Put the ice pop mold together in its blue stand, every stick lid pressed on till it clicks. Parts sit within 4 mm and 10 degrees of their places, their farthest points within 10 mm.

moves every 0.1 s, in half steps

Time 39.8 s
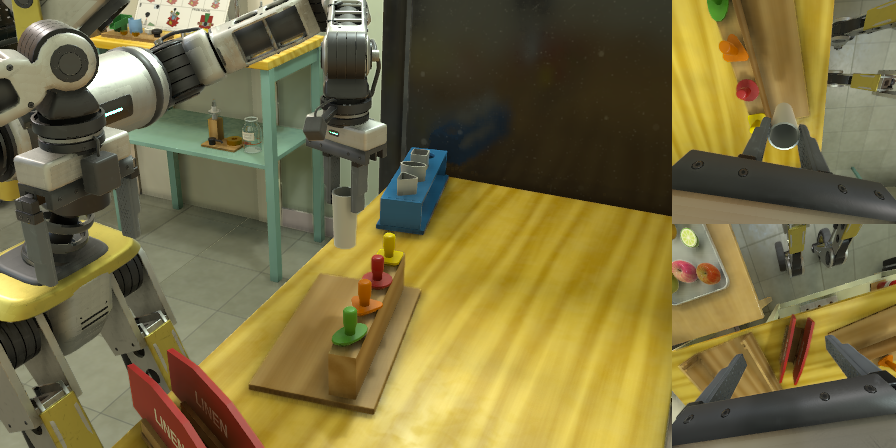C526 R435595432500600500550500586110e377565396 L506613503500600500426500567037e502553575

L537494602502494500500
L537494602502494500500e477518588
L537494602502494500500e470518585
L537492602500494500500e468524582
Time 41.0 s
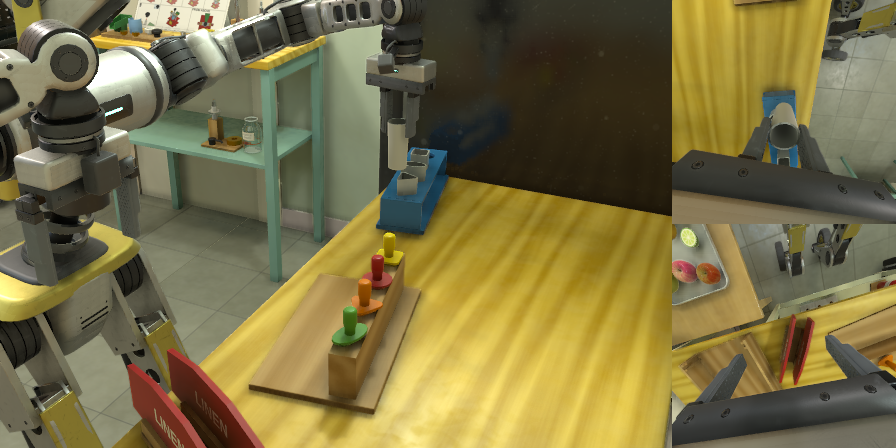C526 R435595432500600500550500586110e377565396 L530608568500600499418500557037e483571620

L537492602502494500500e477520522
L535494602502494500500e482514515
L537498602502494500500
L537502602502494500500
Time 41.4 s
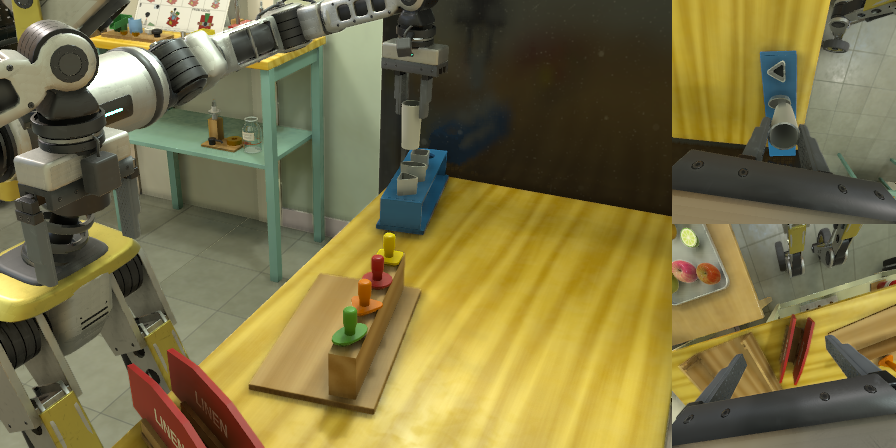C526 R435596432500600500550500586110e377565396 L538607590499600500415500553037e479575623

L537510600502494498500
L537518598
L533530584502498500500
L526538567502498500500
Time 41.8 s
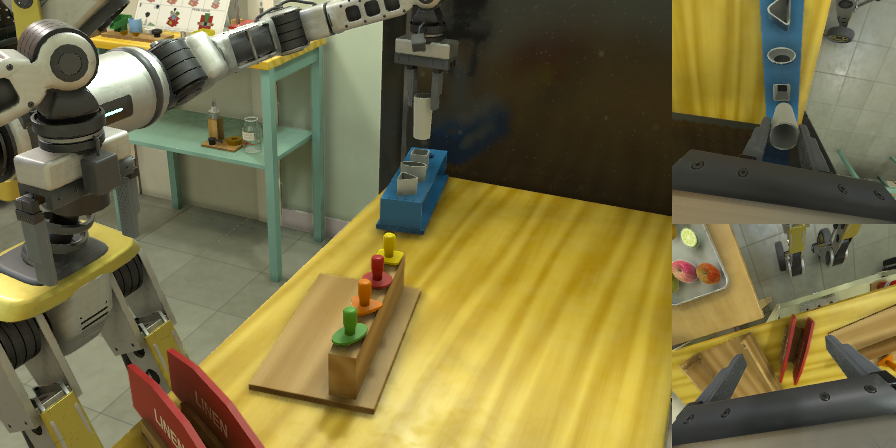C526 R435595432500600500550500586110e377565396 L546611610499600500414500551037e478576624

L516538542
L509534521
L505524505
L502512500
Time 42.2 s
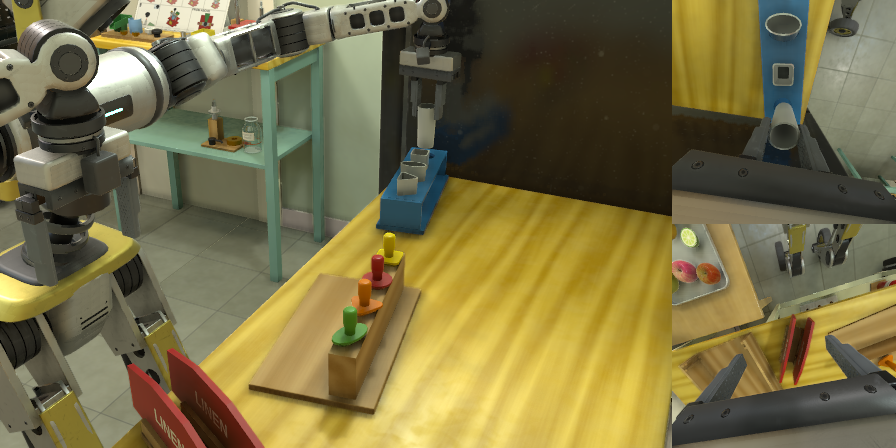C526 R435595432500600500550500586110e377565396 L548618616500600501414500550037e478577624

hold
L500500500
hold
hold
L502508500498500500500
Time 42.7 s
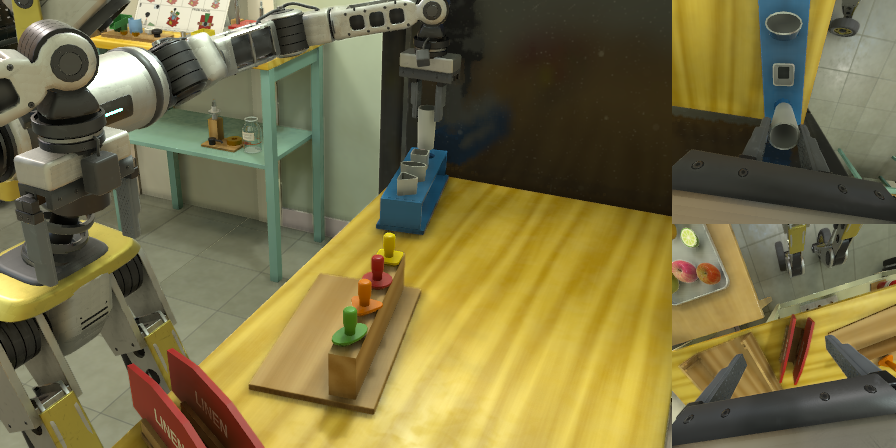C526 R435595432500600500550500586110e377565396 L548619616500600500414500550037e478578624

L502518498
L502530498
L500540500
L500548500
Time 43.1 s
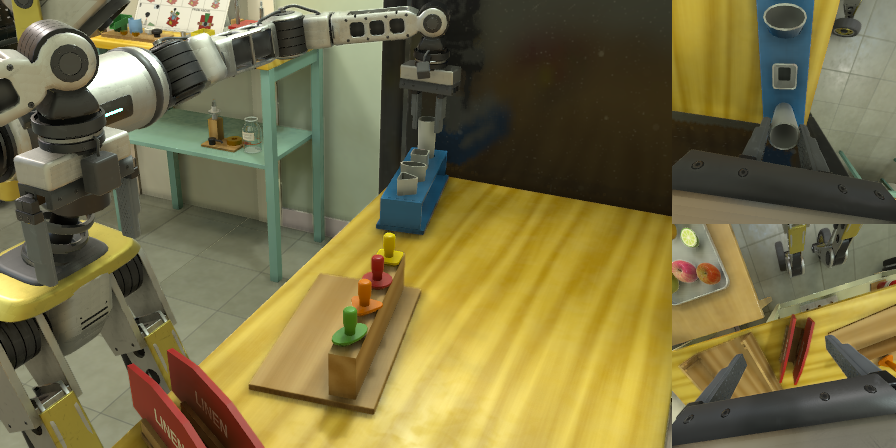C526 R435595432500600500550500586110e377565396 L549626616500600500414500550037e478579625

L500550500
L500546500
L500538500
L500526500
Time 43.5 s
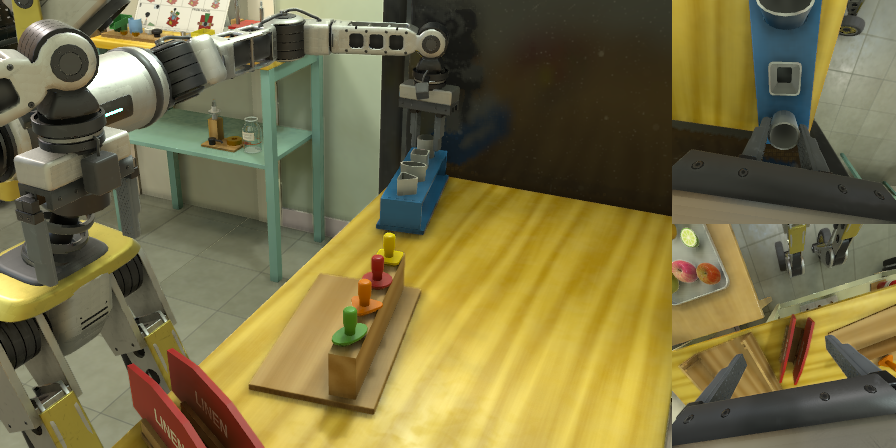C526 R435595432500600500550500586110e377565396 L549635616500600500414500550037e477580625

L500516500
L500508500
hold
hold
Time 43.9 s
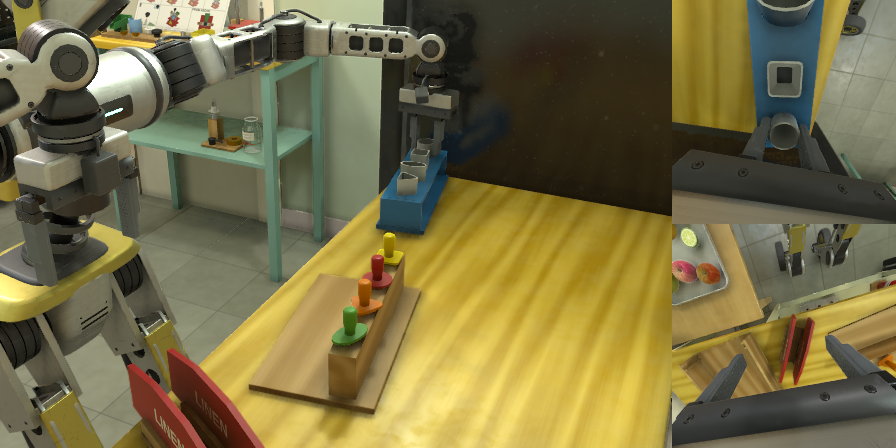C526 R435595432500600500550500586110e377565396 L549637616500600500414500550037e477580625

L500500500500500500512
hold
hold
hold
L500488500
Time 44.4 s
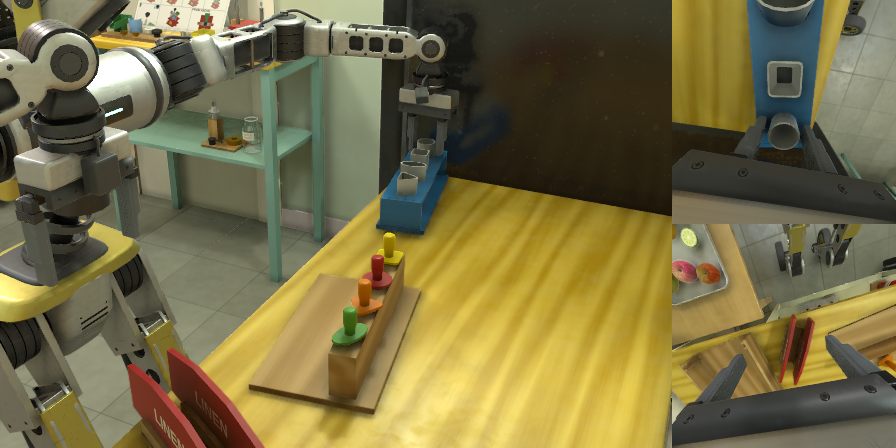C526 R435595432500600500550500586110e377565396 L549637616500600500414500550049e477580625

L500468500
L499446494
L498428484
L492430457
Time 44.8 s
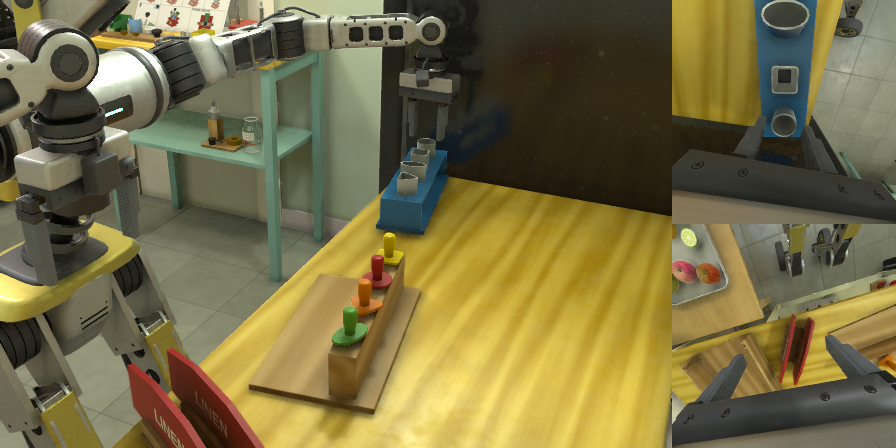C526 R435595432500600500550500586110e377565396 L548626614500600500414500550049e477579625

L483452424
L477476400
L474490391
L473496389498500500489e512484488
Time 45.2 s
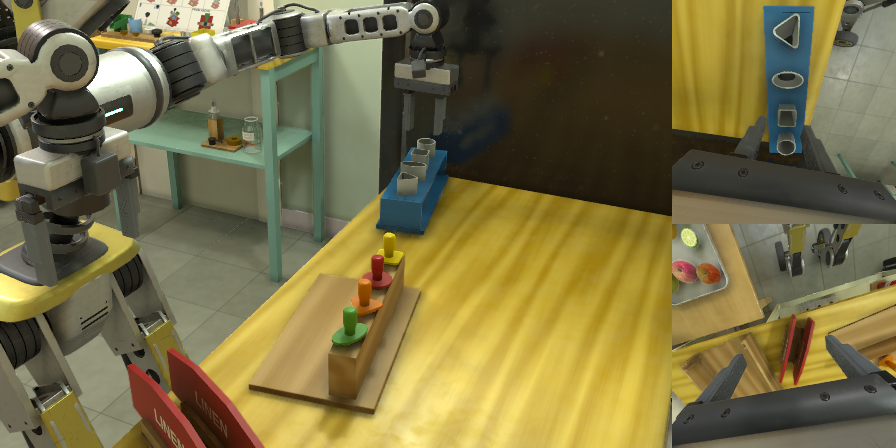C526 R435595432500600500550500586110e377565396 L544619595500600500414500550049e479578624

L475498388e518480483
L476500390e523476478
L476500390500500500500
L476498390
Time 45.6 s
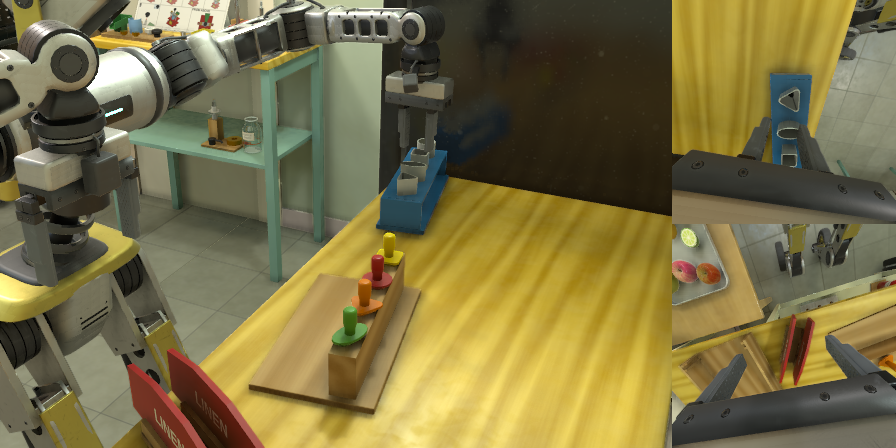C526 R435596432500600500550500586110e377565396 L538619572500600500414501550038e484573619

L474500391
L476500390
L476498390e540466443
L474498391e539464438
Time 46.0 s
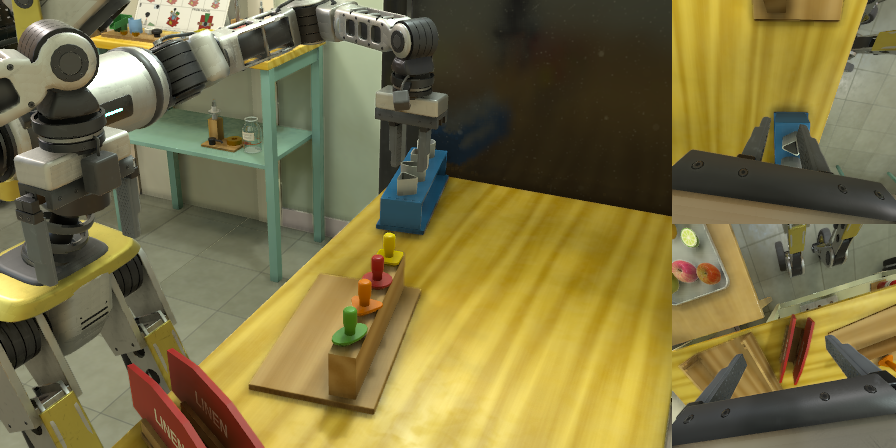C526 R435595432500600500550500586110e377565396 L532619548500600500414500550038e492566608

L474498391e538470432
L476500390e536472426
L476500390
L476498390
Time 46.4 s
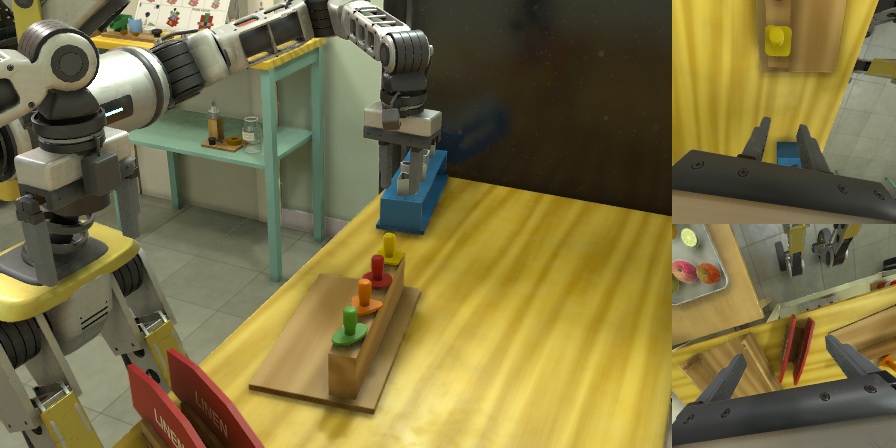C526 R435596432500600500550500586110e377565396 L526619525500600500414500550038e500560592

L476498390
L476498392
L476498390e512484403
L477500396e506486404
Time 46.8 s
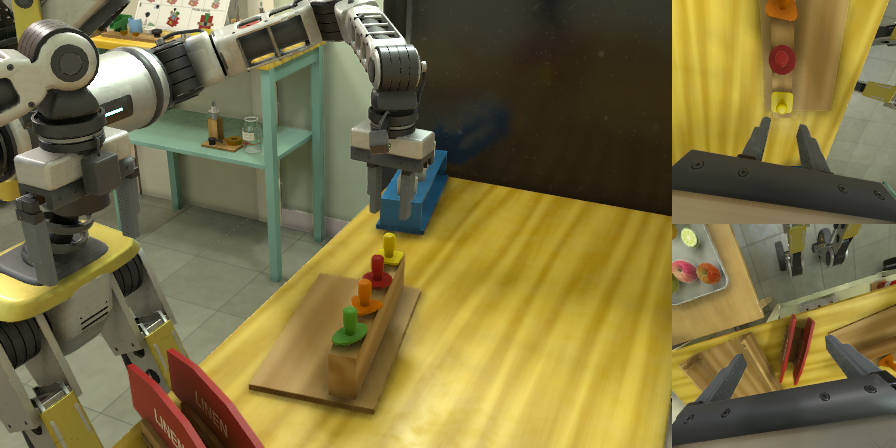C526 R435595432500600500550500586110e377565396 L521618502500600500414500550038e504557572

L478502408e502494415
L483508428
L488512449
L493512469
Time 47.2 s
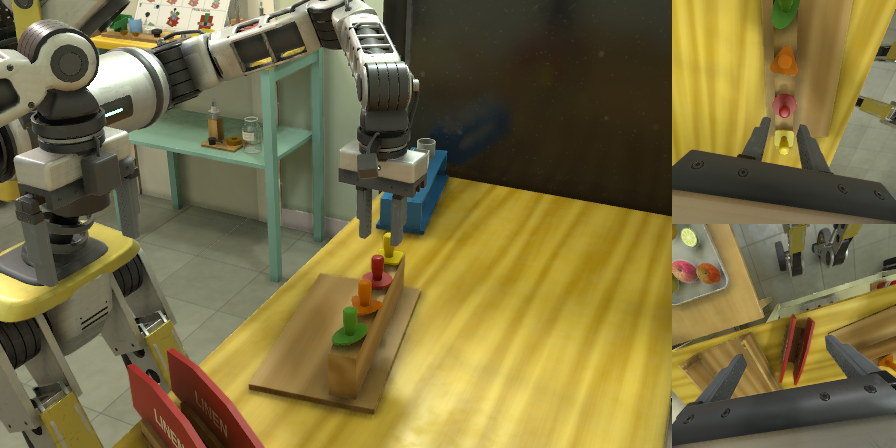C526 R435595432500600500550500586110e377565396 L517620486500600500414500550038e504557556

L498510486
hold
L500502500
hold
hold
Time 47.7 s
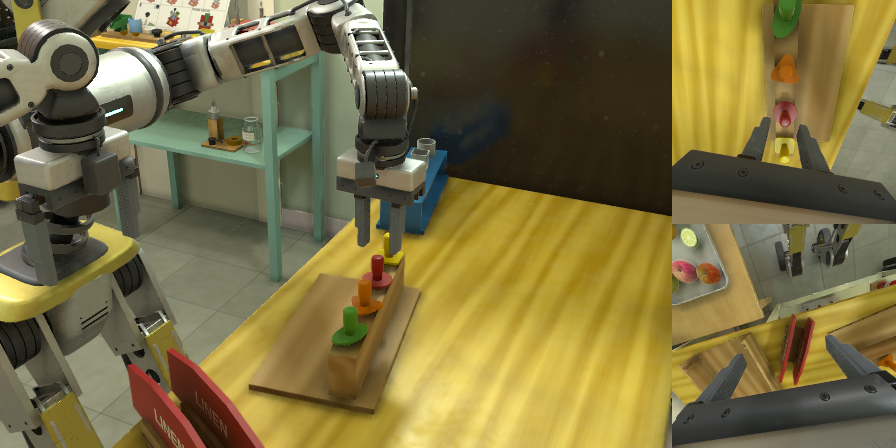C526 R435595432500600500550500586110e377565396 L516621484500600500414501550038e504558555

L500516502
L500532502
L498544502
L498544502
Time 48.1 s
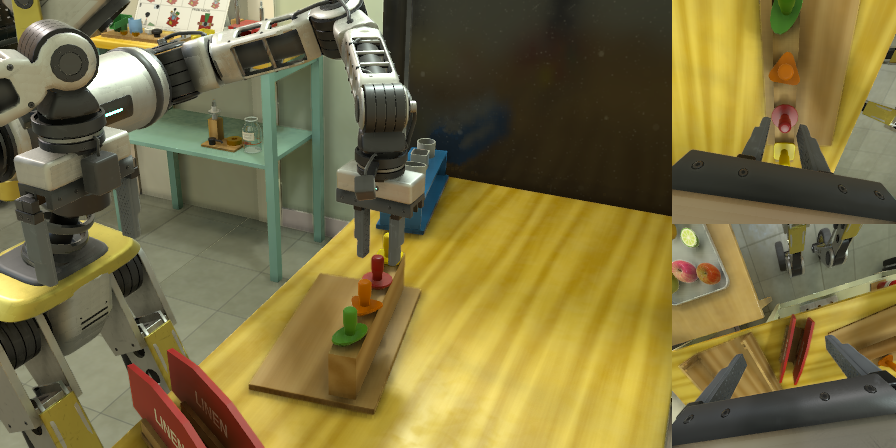C526 R435595432500600500550500586110e377565396 L516627484500600500414500550038e505560555

L500536500
L500526500
L500514500
hold
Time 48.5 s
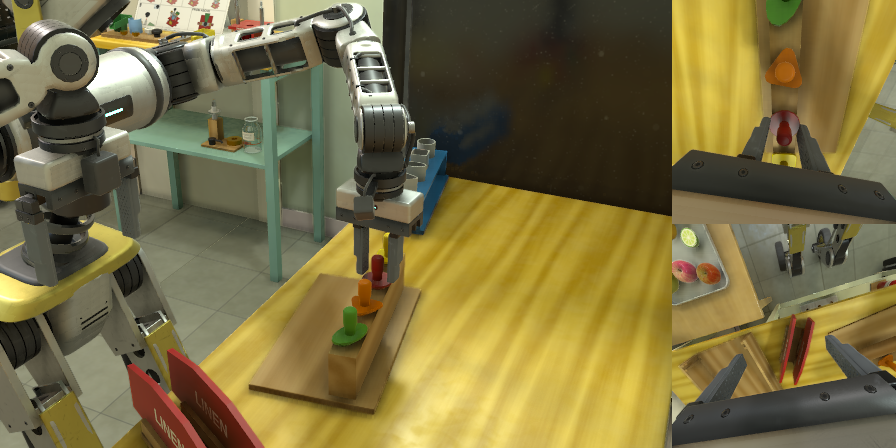C526 R435595432500600500550500586110e377565396 L516633484500600500414500550038e505563554

hold
L500500500500500498471
hold
hold
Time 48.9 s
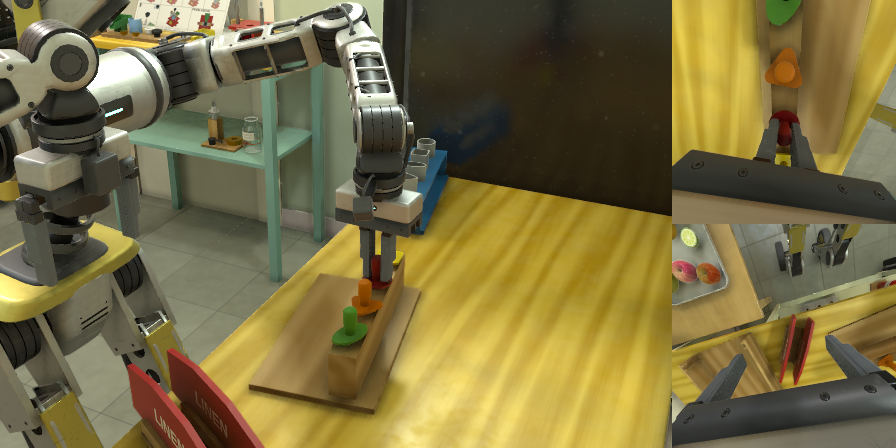C526 R435595432500600500550500586110e377565396 L516633484501600499414501550017e505563554

hold
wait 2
L500474500e496482499
L500446500e492470501
L500416498e488460504
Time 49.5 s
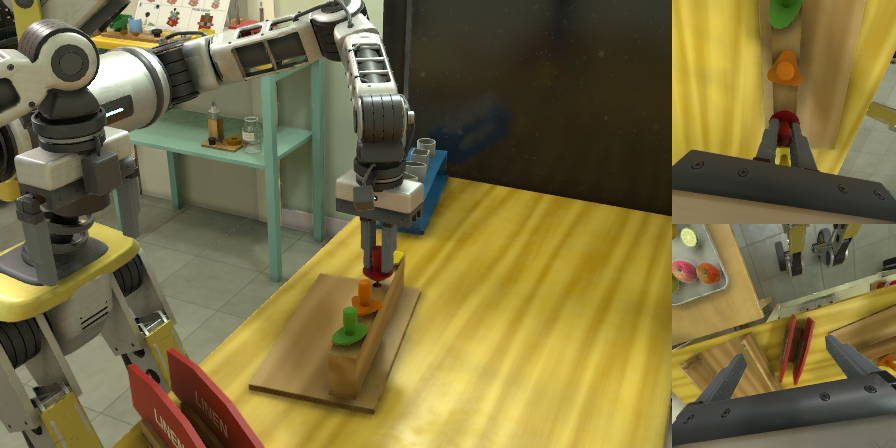C526 R435595432500600500550500586110e377565396 L516627484501600499414502550017e505560555

L500398502
L503392510
L506402525
L513434559
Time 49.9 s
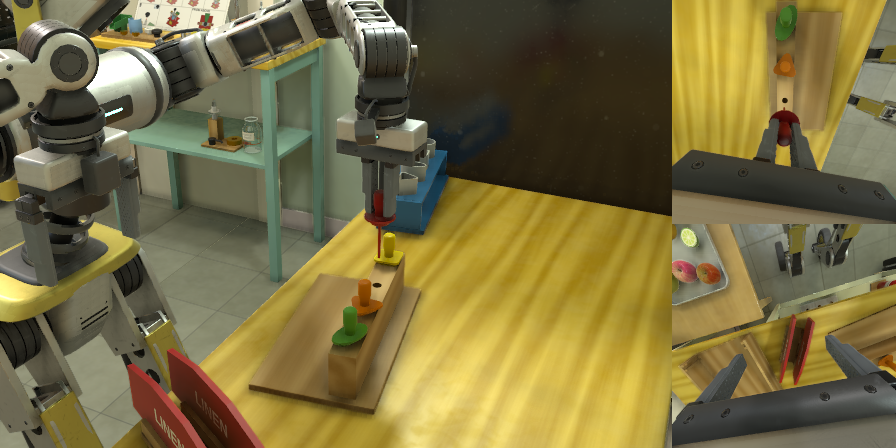C526 R435595432500600500550500586110e377565396 L517606486501600499414502550017e502551558

L521466590e496488580
L526492607e496500594
L526500609e492510596
L527506611502500502500e488518593
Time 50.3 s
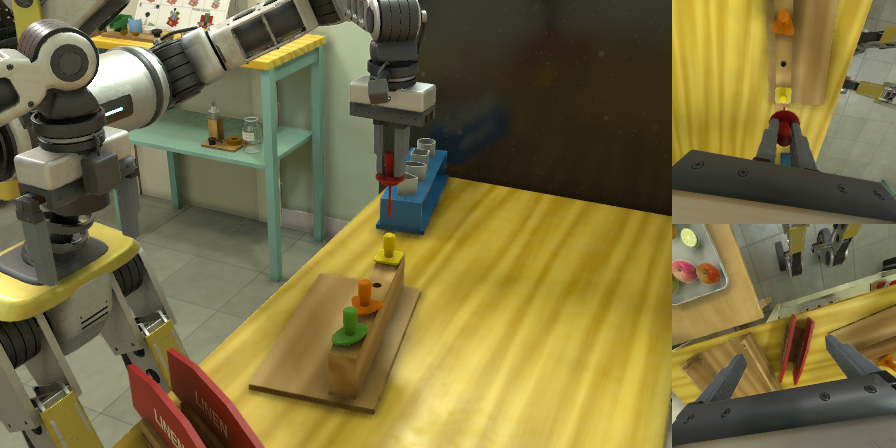C526 R435595432500600500550500586110e377565396 L522602507501600499414502550017e501551577

L525506612
L524506610
L524506610
L526506609
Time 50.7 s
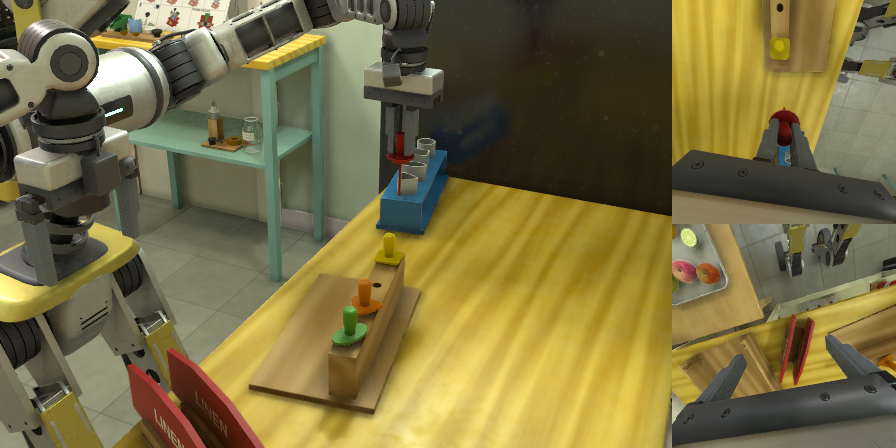C526 R435595432500600500550500586110e377565396 L528603531501600499414501550017e497557596

L526506609
L526506609e465524564
L526506607e464526558
L526504607e469534549
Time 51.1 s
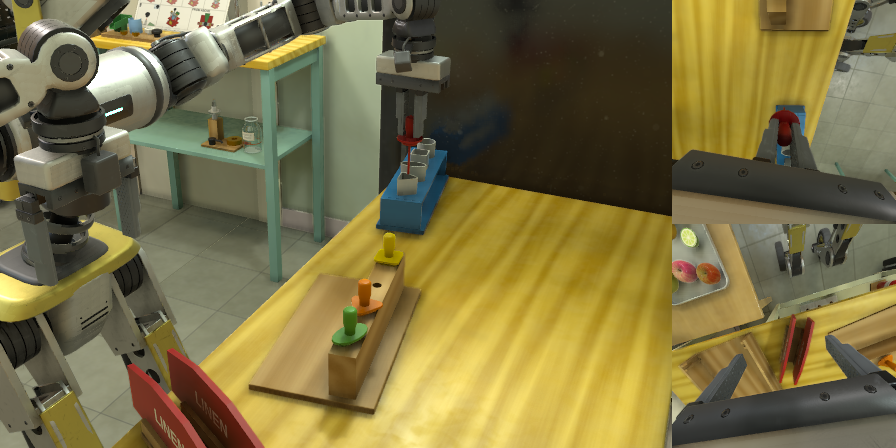C526 R435595432500600500550500586110e377565396 L534604554501600499414501550017e490564610

L524506610e468536545
L524506610e467526539
L526506609
L526506609
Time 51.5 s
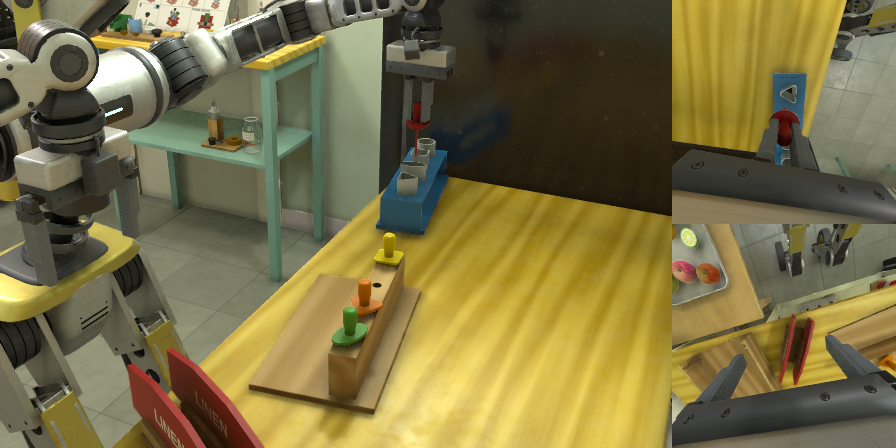C526 R435595432500600500550500586110e377565396 L539605578500600499414501550017e483570619

L526506609
L526506609
L526506607
L523508598
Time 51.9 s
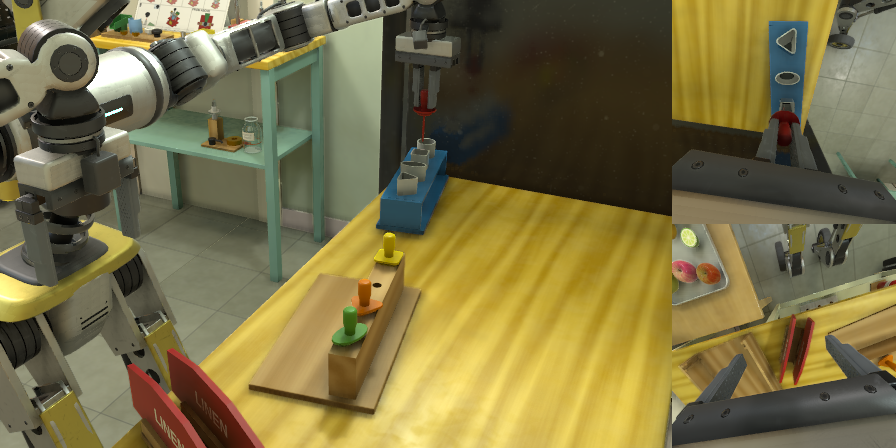C526 R435595432500600500550500586110e377565396 L545607601500600499414501550017e480574623

L519510584502500500500
L515512560
L512514539
L507512519
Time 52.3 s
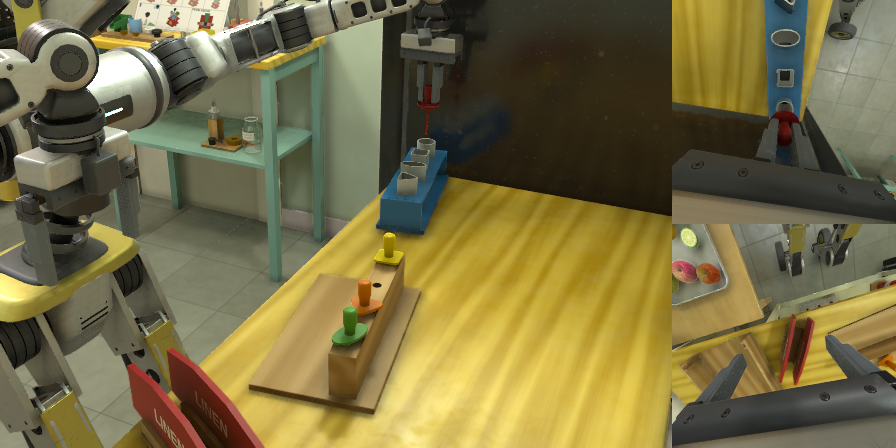C526 R435595432500600500550500586110e377565396 L549609615500600500414500550017e480575623

L503508508
hold
hold
L500500500
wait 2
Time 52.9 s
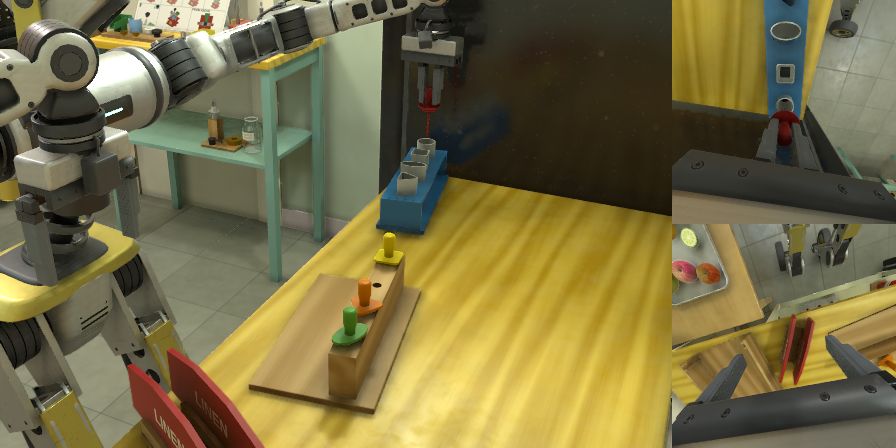C526 R435595432500600500550500586110e377565396 L549611616500600500414500550017e480575623

L498514500
L498530498
L498548500502500502500
L500560500
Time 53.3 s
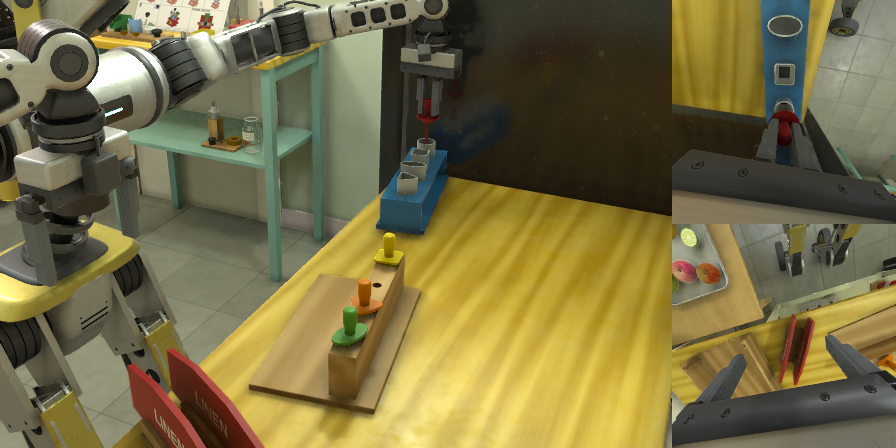C526 R435595432500600500550500586110e377565396 L549618616500600501414499550017e479577624

L500558500500500500500
L500548500
L500536500
L500528500
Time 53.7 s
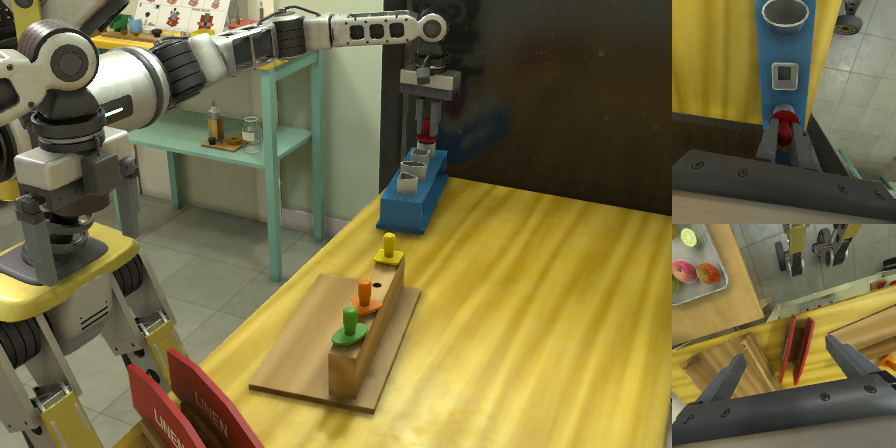C526 R435595432500600500550500586110e377565396 L549628616500600501414499550017e478579625

L500522500
L498518500
L498524500
L498530502
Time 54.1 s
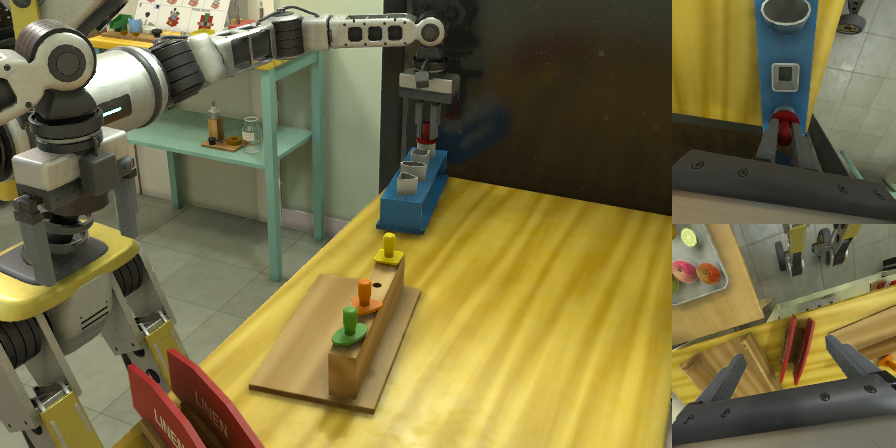C526 R434595432500600500550500586110e377565396 L549629616501600501414501550017e477579625

L498536502
L498540502
hold
hold
L498520500500500502500
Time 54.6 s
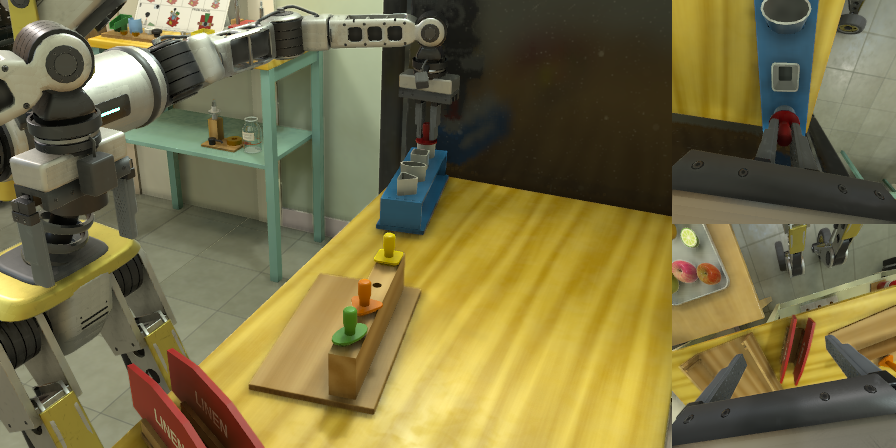C526 R434596432500600500550500586110e377565396 L549629616501600501414501550017e477579625

L498504500500500500521
L500502500
L500498500
hold
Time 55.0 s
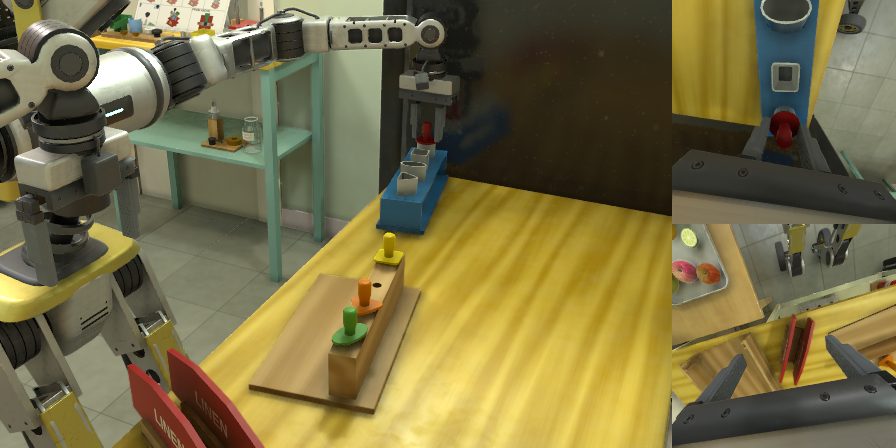C526 R435595432500600500550500586110e377565396 L549629616501600501414501550038e477580625

L500494500
L502478500
L500456498
L499432490
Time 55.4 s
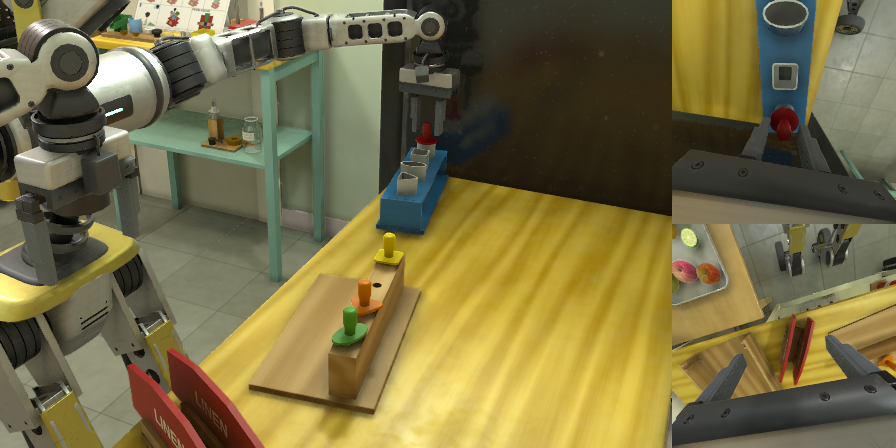C526 R435595432500600500550500586110e377565396 L549625616501600501414501550038e477579625

L495422479
L488440445
L479468414
L475490399
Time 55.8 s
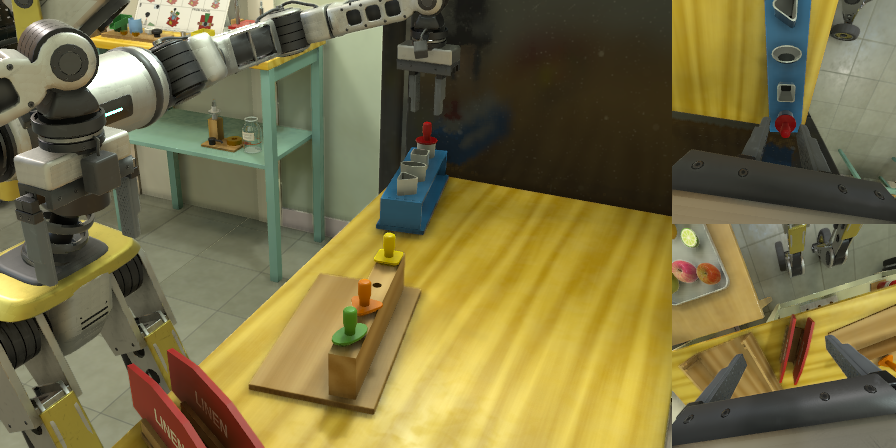C526 R435595432500600500550500586110e377565396 L546612605502600501414501550038e478577624

L474500395e509486491
L474504393e514480486
L474504395
L474506395498498502500
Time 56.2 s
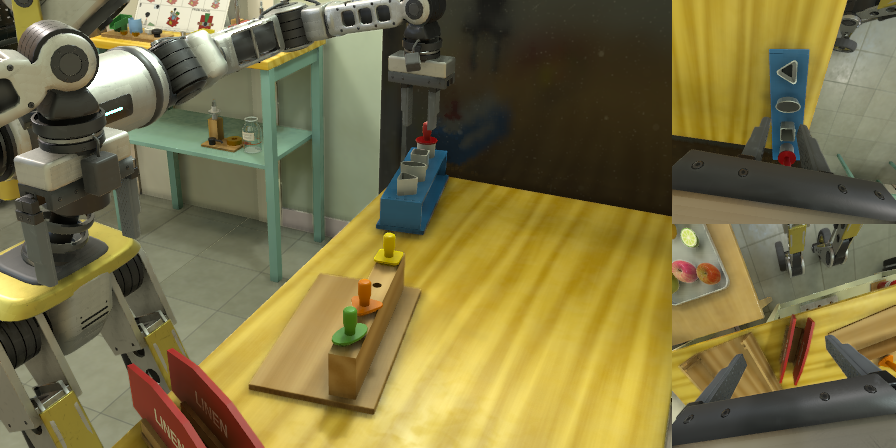C526 R435596432500600500550500586110e377565396 L540612582502600501414501550038e481574621

L476506394
L474508395
L474506395e533470461
L474504395e534466455
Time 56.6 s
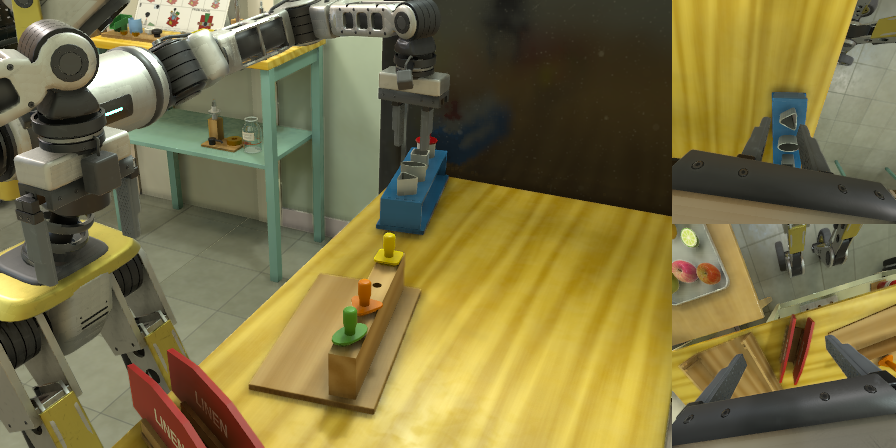C526 R435595432500600500550500586110e377565396 L534614560501600501413500550038e488569614

L476504394e535470450
L474508395e538472442
L474506395e537470434
L474504395e534474430
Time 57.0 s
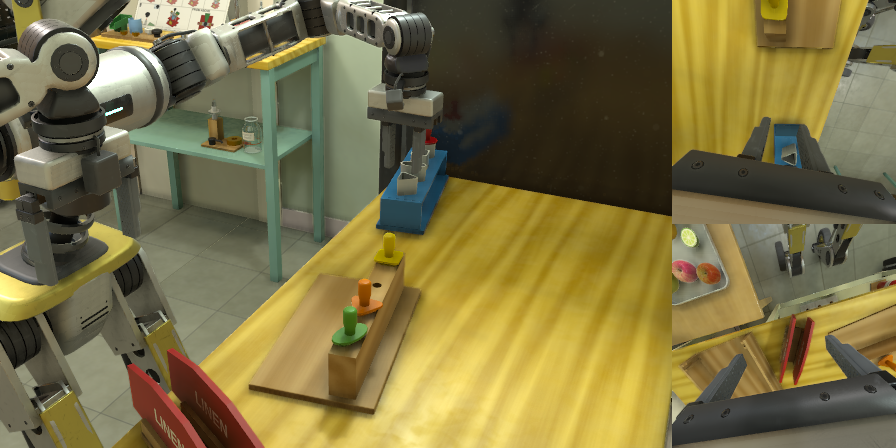C526 R435595432500600500550500586110e377565396 L528615537501600501413500550038e496562601

L477504396498498500500e531478425
L477506396e528480419
L474506395e526484415
L474506395e521486412
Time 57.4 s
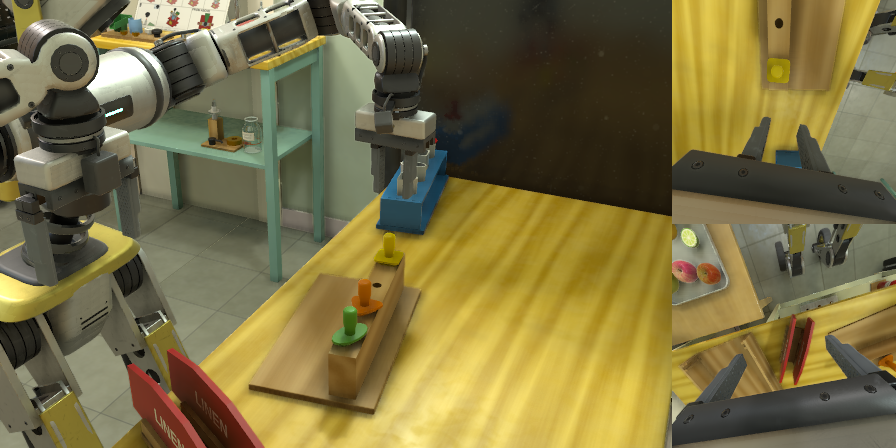C526 R435595432500600500550500586110e377565396 L523616515500600501413500549038e502557584

L476504394e516488407
L475504397e510492405
L474506395498500500500e504496404
L474506395e497500401
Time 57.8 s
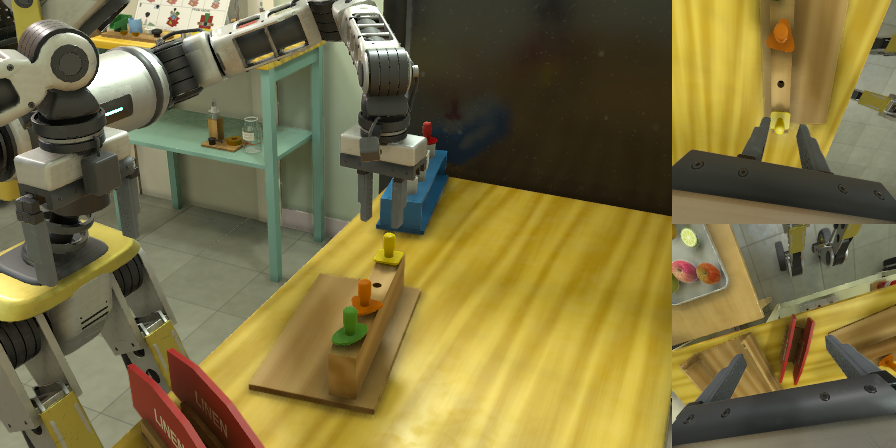C526 R435596432500600500550500586110e377565396 L517617493500600500413500549038e504555563

L477506396e492502402
L478508406
L480510420
L485512442
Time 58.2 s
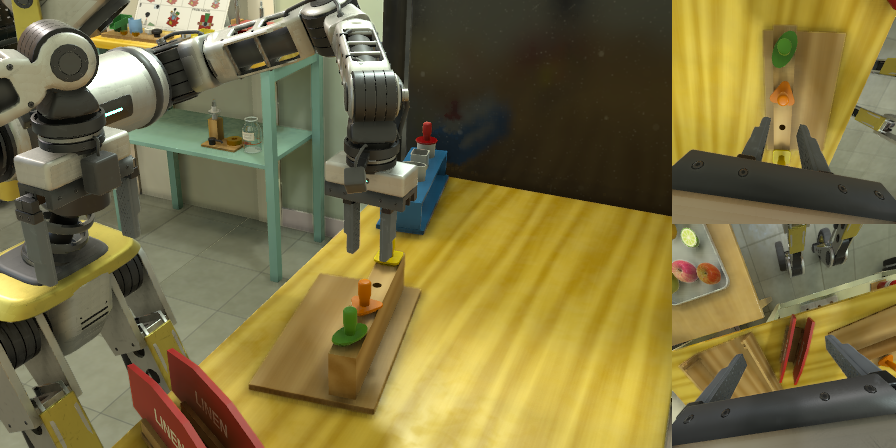C526 R435595432500600500550500586110e377565396 L512619473500600500413500549038e501557544

L492514461
L497512480
L499508494
L500504500
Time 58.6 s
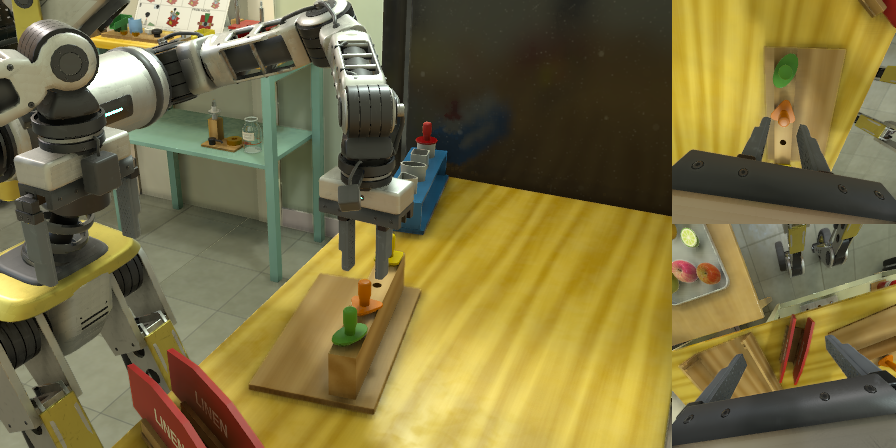C526 R435595432500600500550500586110e377565396 L510621467500600500413500549038e500559538

hold
hold
L500516500
L500532502
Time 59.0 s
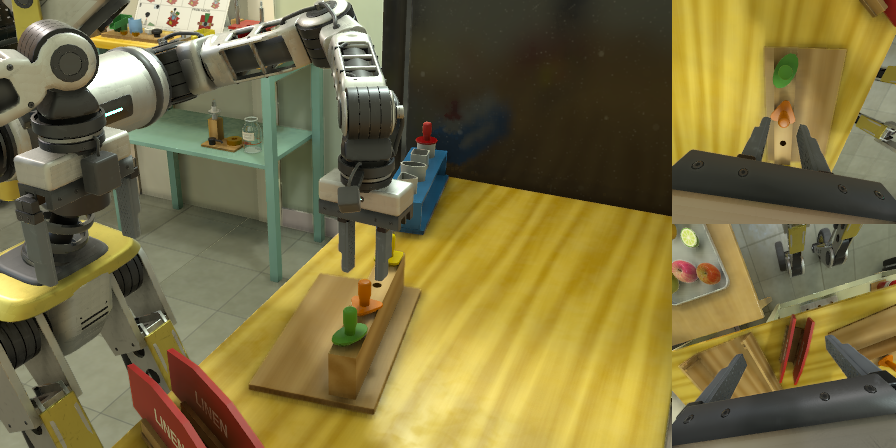C526 R435595432500600500550500586110e377565396 L510622467500600500413500549038e500560538

L500542502500498502500
L502542500
L500536500500500500500
L500526500
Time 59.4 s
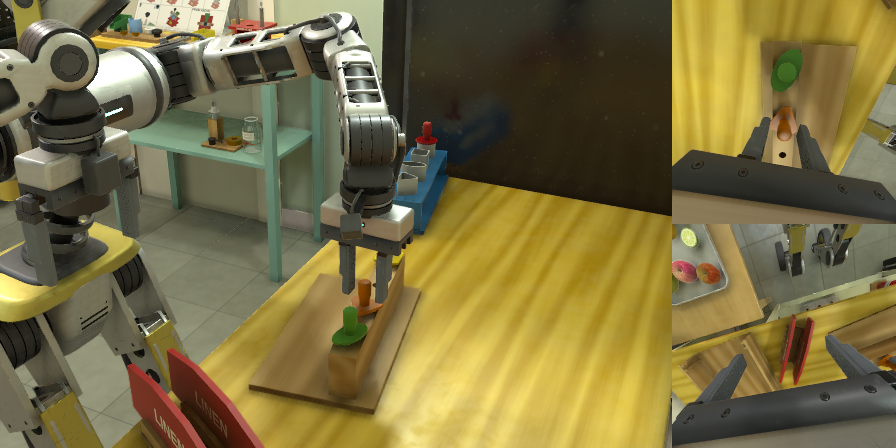C526 R435595432500600500550500586110e377565396 L511631467499600500412500548038e501564538

hold
L500504500
hold
L500500500500500500471
